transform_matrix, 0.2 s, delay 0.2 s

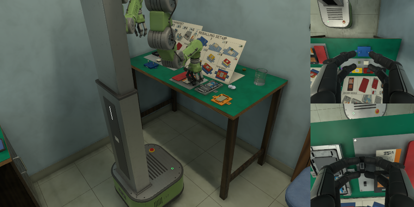R 439 -51 825, 0 0 -100, 4 100 0, 8, tips 18 -12 130, 18 12 130, -18 12 130, -18 -12 131. L 353 430 1085, 0 -1 -100, 1 100 -1, 29, tips 18 23 146, 18 -23 146, -18 -22 146, -18 23 146. Base. Camera -580 -1045 1585, 47 69 -54, 79 -60 -8
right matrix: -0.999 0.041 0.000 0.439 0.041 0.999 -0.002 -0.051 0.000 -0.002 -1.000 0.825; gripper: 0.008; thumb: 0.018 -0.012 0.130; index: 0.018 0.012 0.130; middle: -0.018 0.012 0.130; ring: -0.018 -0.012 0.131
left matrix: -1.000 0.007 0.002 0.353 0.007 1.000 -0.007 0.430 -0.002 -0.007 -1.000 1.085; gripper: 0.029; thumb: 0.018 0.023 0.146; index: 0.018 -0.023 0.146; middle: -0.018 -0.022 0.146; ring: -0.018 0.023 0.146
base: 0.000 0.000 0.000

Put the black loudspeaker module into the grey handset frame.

right matrix: -0.827 0.562 -0.001 0.428 0.562 0.827 -0.003 -0.086 0.000 -0.003 -1.000 0.835; gripper: 0.000; thumb: 0.018 -0.008 0.128; index: 0.018 0.005 0.127; middle: -0.018 0.005 0.126; ring: -0.018 -0.004 0.127
left matrix: -1.000 0.007 0.002 0.352 0.007 1.000 -0.007 0.430 -0.002 -0.007 -1.000 1.086; gripper: 0.030
